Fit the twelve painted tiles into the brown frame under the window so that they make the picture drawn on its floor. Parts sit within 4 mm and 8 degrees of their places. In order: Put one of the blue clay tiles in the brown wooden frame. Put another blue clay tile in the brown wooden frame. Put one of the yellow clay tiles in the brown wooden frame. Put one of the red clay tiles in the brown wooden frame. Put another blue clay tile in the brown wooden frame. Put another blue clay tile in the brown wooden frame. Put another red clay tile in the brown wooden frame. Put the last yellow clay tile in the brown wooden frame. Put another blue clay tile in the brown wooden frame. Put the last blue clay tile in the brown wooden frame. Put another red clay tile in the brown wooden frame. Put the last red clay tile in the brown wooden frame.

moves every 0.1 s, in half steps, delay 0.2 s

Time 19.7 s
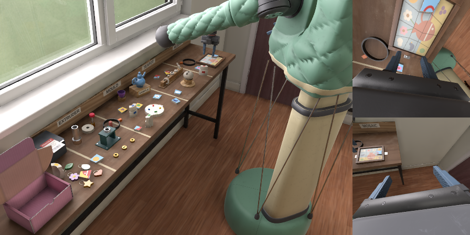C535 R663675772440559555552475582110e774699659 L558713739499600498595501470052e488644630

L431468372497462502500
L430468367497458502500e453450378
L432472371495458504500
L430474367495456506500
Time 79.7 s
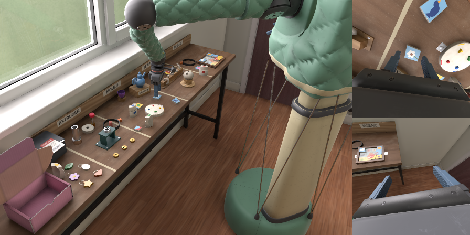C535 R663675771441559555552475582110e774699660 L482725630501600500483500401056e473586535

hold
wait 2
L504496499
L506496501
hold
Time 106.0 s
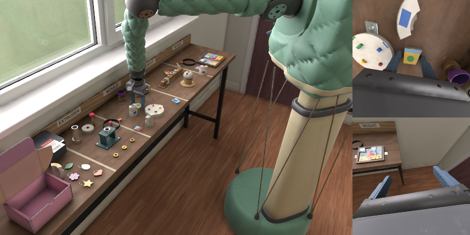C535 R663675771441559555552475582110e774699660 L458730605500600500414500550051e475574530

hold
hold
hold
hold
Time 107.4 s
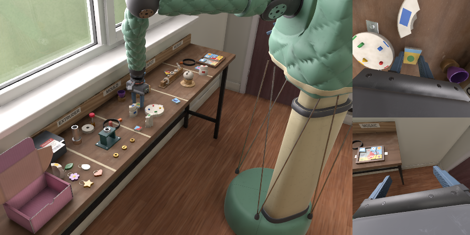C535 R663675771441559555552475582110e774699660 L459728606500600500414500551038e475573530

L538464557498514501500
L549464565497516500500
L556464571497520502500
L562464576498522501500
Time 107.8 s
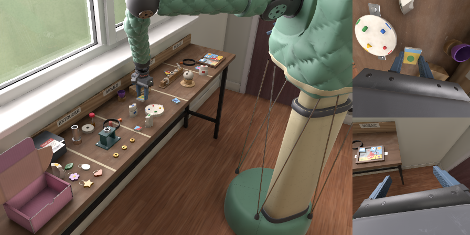C535 R663675772441559555552475582110e774699660 L466721618499600498420500560038e475575531

L566464581498522501500
L570466583497524500500
L572468581499526498500
L574468585499530498500
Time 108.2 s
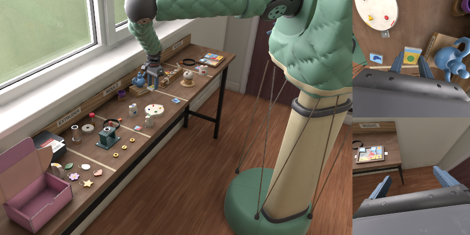C535 R663675772441559555552475582110e774699660 L478715632498600497429501571038e473580534

L574472585500530497500
L571476584502530499500
L575476586502532499500
L575480586500532497500e490574570
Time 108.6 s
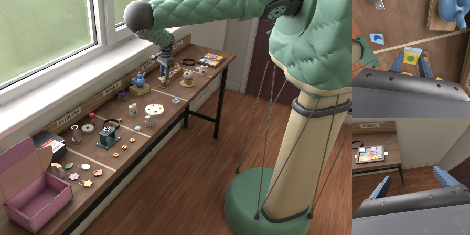C535 R663675772441559555552475582110e774699660 L495708653498600497448502586038e470596545

L574482587500532497500e492572579
L574486587502532496500
L576490588503534498500
L574494585503534498500
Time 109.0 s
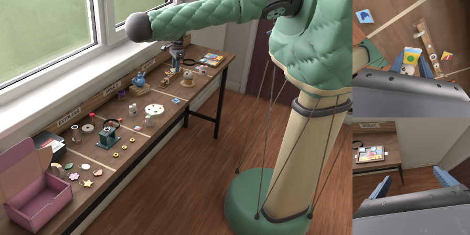C535 R663675772441559555552475582110e774699660 L511705671500600497471503596038e469611561

L575496586503534498500
L575500589503534498500
L575506589503534498500e518562607
L574512585503534498500e521556604
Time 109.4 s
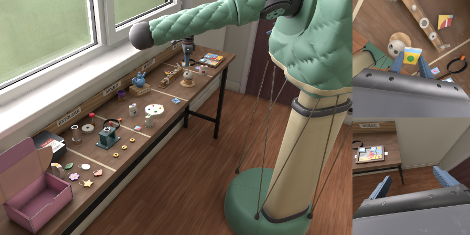C535 R663675772441559555552475582110e774699660 L524705687501600499492501600038e470622574

L572514586504532499500e528556607
L573516583503532500500e532554606
L573518583503530500500e537550605
L574524585503530500500e542546609
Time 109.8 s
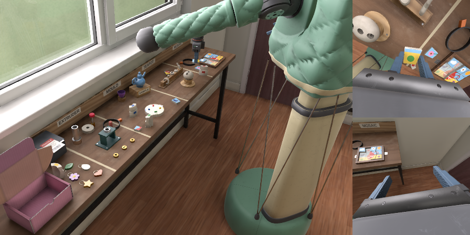C535 R663675772441559555552475582110e774699660 L541709708502600500520499598038e476637601

L570528583503528500500
L568530579501526502500
L565532576501524502500
L556530568502522503500
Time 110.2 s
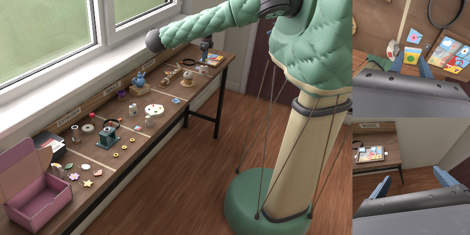C535 R663675772441559555552475582110e774699660 L555714724502600501538499592038e483644617

L552526559501518502500
L539520545501514502500
L529514531501510502500
L516508518
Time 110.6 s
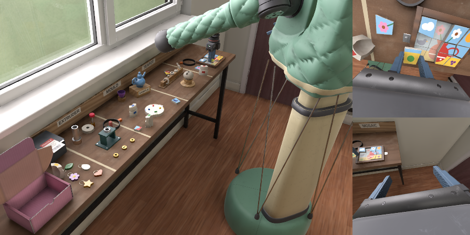C535 R663675772441559555552475582110e774699659 L568722739501600500552499585038e495651636

L509502508500502500500
hold
hold
hold
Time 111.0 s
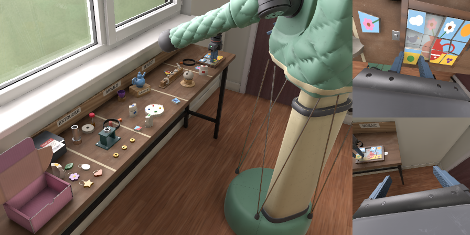C535 R663675772441559555552475582110e774699659 L570723742500600500554500584038e497652639

hold
hold
L498498497
hold
L498498497
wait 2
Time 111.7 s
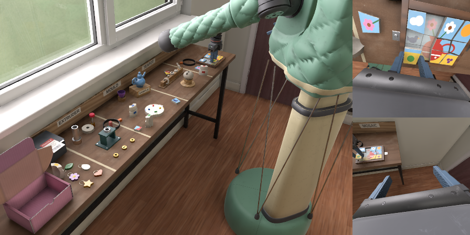C535 R663675772441559555552475582110e774699659 L570723742500600500554500584038e497652639

L500502497
L500506497501500502500
L500510497
L499512498
L499514498
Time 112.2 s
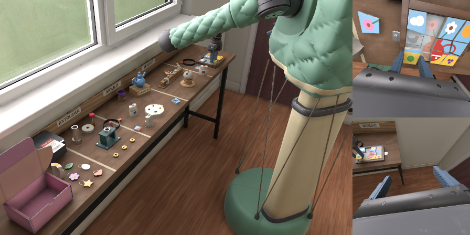C535 R663675772441559555552475582110e774699659 L570724742500600501554500584038e497652639

L499512498
L500508497
L500504497
hold
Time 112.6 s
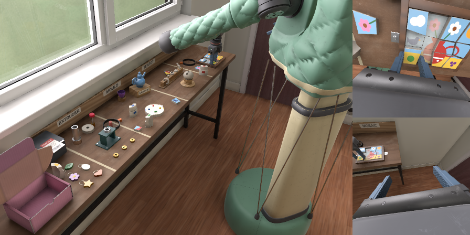C535 R663675772441559555552475582110e774699659 L570727742500600501554500584038e498654639

hold
L500498497
hold
hold
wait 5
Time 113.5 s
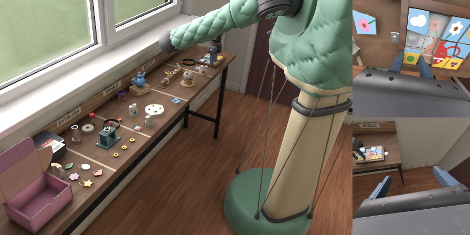C535 R663675772441559555552475582110e774699659 L570728741500600501554500584038e498654639

L499498498500500500510
L499498498500500500507
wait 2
L500496497
L502488499
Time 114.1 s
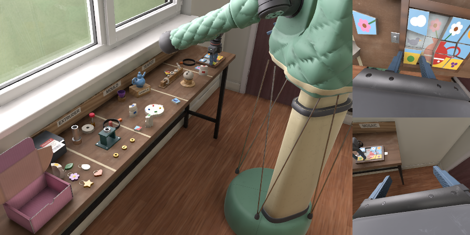C535 R663675772441559555552475582110e774699659 L569728741500600500554500584045e498654639

L499478496500500500510
L492468483500506500500
L484462469500514500500
L478456454502522499500
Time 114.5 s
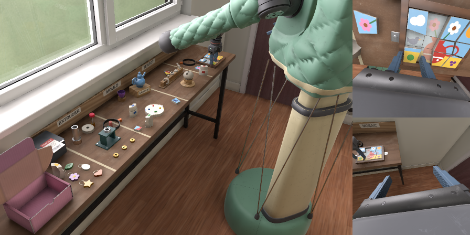C535 R663675772441559555552475582110e774699659 L570726741500600500555500584045e498653639

L471454442502528499500
L465454431500530500500
L465454427500532500500
L461454419500536500500
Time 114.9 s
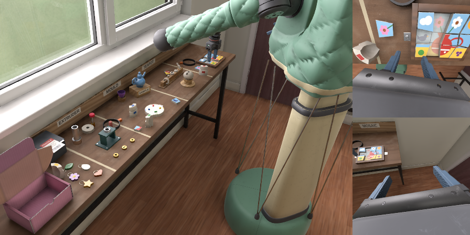C535 R663675772440559555552475582110e774699659 L564716731500600501568499573055e488645628

L458458414500538500500
L456462408500538500500
L456468405498538501500
L455474404498540501500e463444415
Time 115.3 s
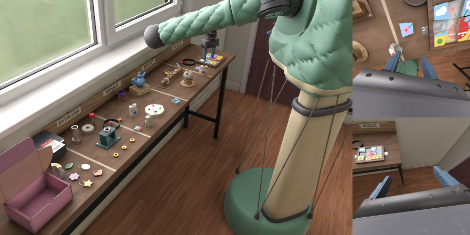C535 R663675772440559555552475582110e774699659 L555707714500600502585499552055e478635612

L455478404499540498500
L453484405499538498500
L454492402498538501500
L454498402498538501500
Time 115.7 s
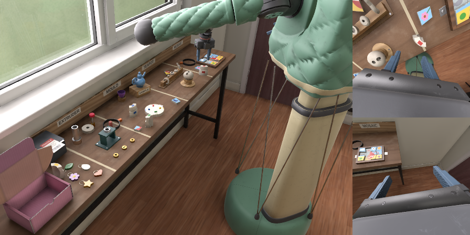C535 R663675771441559555552475582110e774699659 L546703696500600502596499529055e472625596

L454504399500538500500
L453510398500540500500
L455518401498540501500
L454524402498538501500
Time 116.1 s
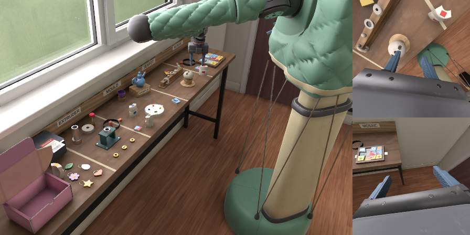C535 R663675771441559555552475582110e774699660 L536703675501600501600499501055e468614574

L454528402498538501500
L456532405498538501500
L456538405498540501500
L456540405498540501500
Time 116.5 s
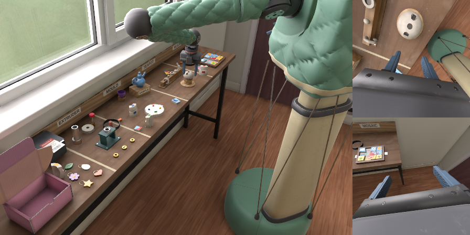C535 R663675771441559555552475582110e774699660 L525708654500600501596500472055e469602554

L460540410500538500500
L463540418500536500500
L467538430500532500500
L473530445500524500500
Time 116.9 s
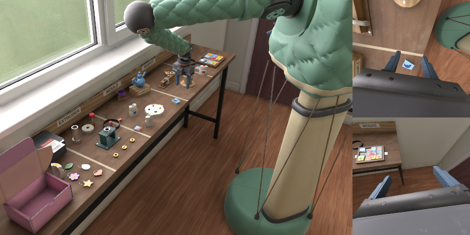C535 R663675771441559555552475582110e774699660 L515717635500600500584500445055e471591540

L482522456500518500500
L489512476500512500500
L499504488
L501500494
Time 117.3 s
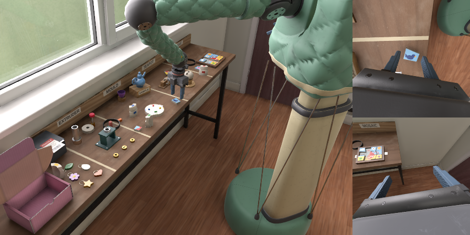C535 R663675771441559555552475582110e774699660 L509724622500600500572500430055e473586535

hold
hold
L503496500
hold
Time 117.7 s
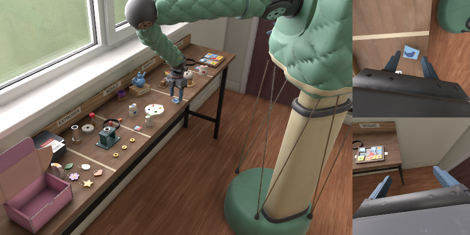C535 R663675771441559555552475582110e774699660 L508725621500600500570500429055e473585534

hold
L506496501
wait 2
L503496500
hold
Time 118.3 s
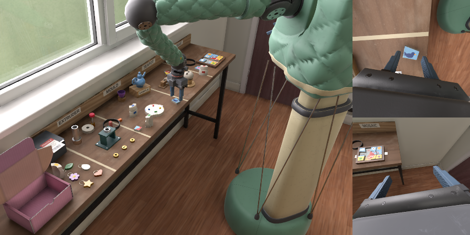C535 R663675771441559555552475582110e774699660 L509725621500600500570500429055e473586535

L503498500
L502508499500502500500
L502516499
L503518500
L503516500500500503500
L502510499
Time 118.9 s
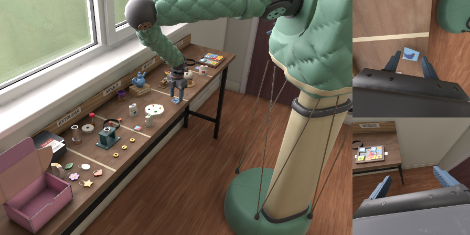C535 R663675771441559555552475582110e774699660 L509728621501600500569500428055e473588536

hold
hold
L502496499500500500482
hold
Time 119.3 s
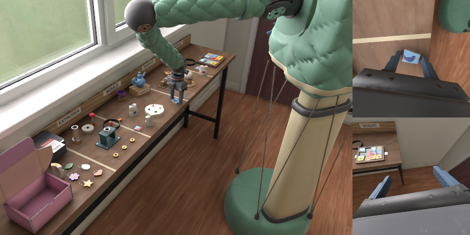C535 R663675771441559555552475582110e774699660 L509730621499600500569500428055e472589537

hold
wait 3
L504498499500500500495
hold
hold
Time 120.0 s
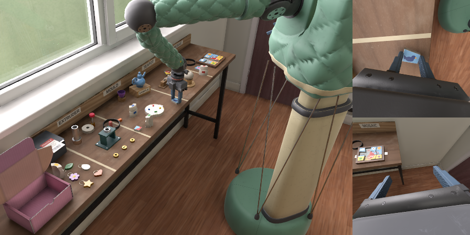C535 R663675771441559555552475582110e774699660 L509730621500600500569500428041e472589537

L502498499
hold
L502496499
L502492499
L504484502
L510472517500490500500
L515460536500480503500
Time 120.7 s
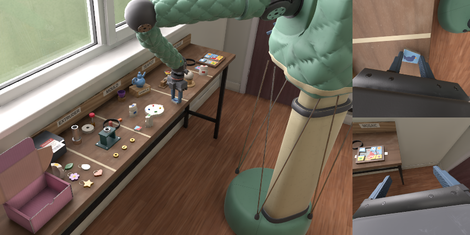C535 R663675771441559555552475582110e774699660 L509729622500600500569500428041e473588537

L523450558500470503500
L530444570500466503500
L534442582500462503500
L538442587500460503500
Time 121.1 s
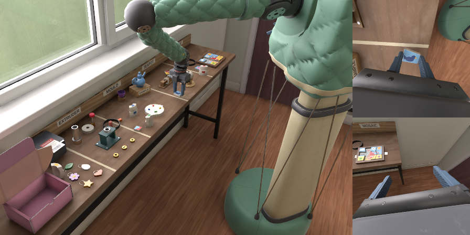C535 R663675771441559555552475582110e774699660 L512721630499600499580501440041e472590538

L540446593501460502500e484542565
L541452597501460502500
L542460601501462502500
L544470602501464502500
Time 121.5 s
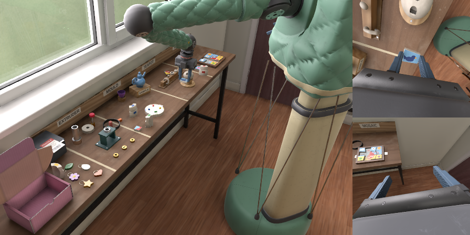C535 R663675772441559555552475582110e774699660 L521708652497600499595502470041e469600552

L546480603501464502500
L546488603501464502500
L546496601501464502500
L546502603501462502500
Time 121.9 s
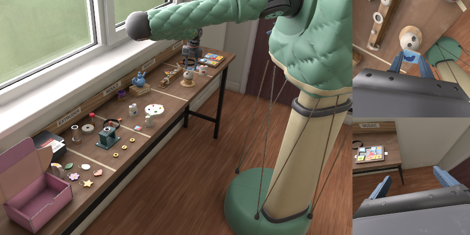C535 R663675772441559555552475582110e774699660 L529704671497600498600503493041e468610568

L547508605503460500500e517558615
L545510606504460502500
L544514605506460501500
L544518602504462499500
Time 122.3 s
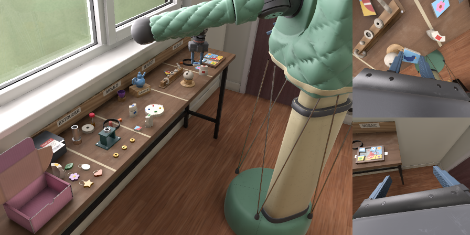C535 R663675772441559555552475582110e774699660 L540706697497600498597503525041e471625596

L545522599503462498500
L546526601503460498500
L544530602503460498500
L542534599503460498500
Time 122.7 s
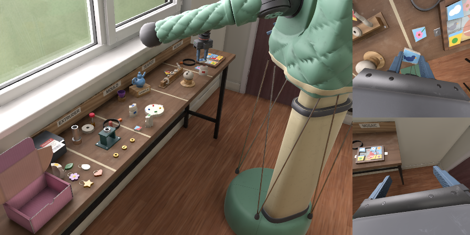C535 R663675772441559555552475582110e774699660 L548711716498600499588502548041e477634611

L539534591502462499500e554544585
L537534585502462499500e554538582
L531528571500460500500
L521522552500462500500
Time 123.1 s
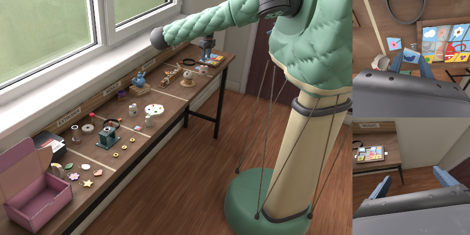C535 R663675772441559555552475582110e774699659 L558719739500600500567500574041e491647633

L513512530500472500500
L506504515500484500500
hold
hold
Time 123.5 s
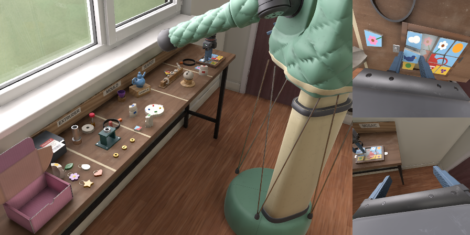C535 R663675772441559555552475582110e774699659 L561723747501600499551500586041e496651639

hold
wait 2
L498498497
L496498495
hold
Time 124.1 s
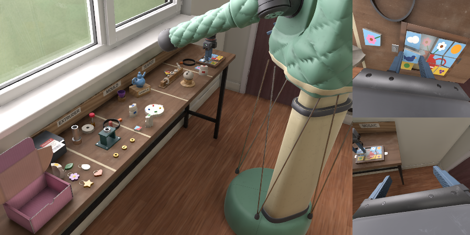C535 R663675772441559555552475582110e774699659 L561723747500600499550500587041e497651640

hold
hold
L500502500500498500500
L500506500
L499508498500498500500
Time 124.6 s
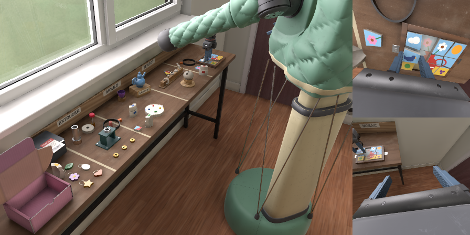C535 R663675772441559555552475582110e774699659 L561723747501600499549500587041e497651640

L499510498
L499512498
L500514497
L500510497
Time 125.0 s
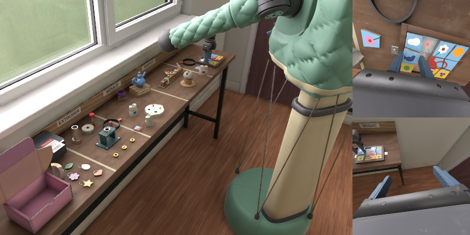C535 R663675772441559555552475582110e774699659 L561726747501600499548501587041e497652640

hold
L502500499
hold
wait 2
L500500497500500500510
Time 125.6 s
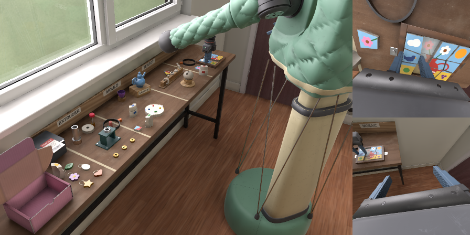C535 R663675772441559555552475582110e774699659 L561728747500600499548500587041e498653639

L500500497500500500507
hold
hold
L500492497
L500484497
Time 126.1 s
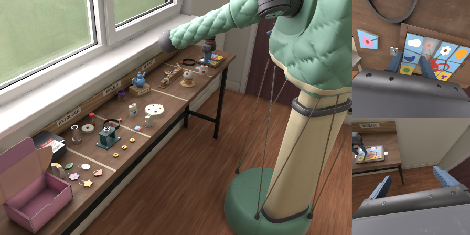C535 R663675772441559555552475582110e774699659 L561728747500600499548500587048e498653639

L493476490504500505506
L479476473508502511500
L466480455513504518500
L458484444516504525500
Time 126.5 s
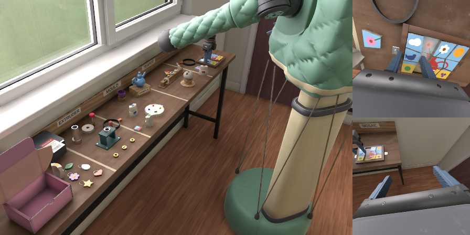C535 R663675772441559555552476582110e774699659 L560725746498600501549500587050e497652639

L454490439517504530500
L454498439517502530500
L459504446515502526500
L466506458511504522500
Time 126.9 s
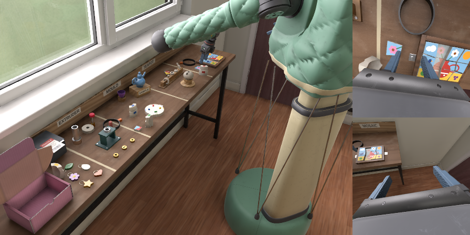C535 R663675771441559555552475582110e774699659 L551722734480597514551499586054e489648628

L477506470508502517500
L487504482503500510500
L496500491501500504500
L499498496e500496507
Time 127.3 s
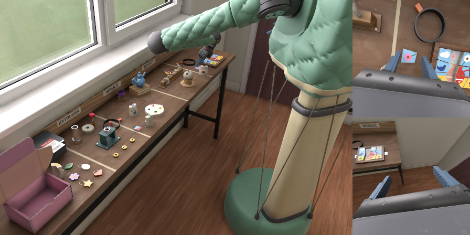C535 R663675772441559555552475582110e774699660 L544724726466592521553500585054e485647619

hold
hold
hold
hold
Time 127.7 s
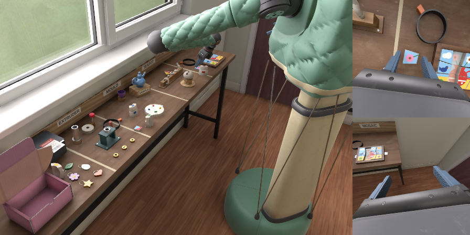C535 R663675772441559555552475582110e774699660 L544724726466591521553500585054e485646619

hold
hold
L502498499
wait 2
L502496499
L502498499
L500506500
L500516500
L500518500
L499516498
L499508498501502502500
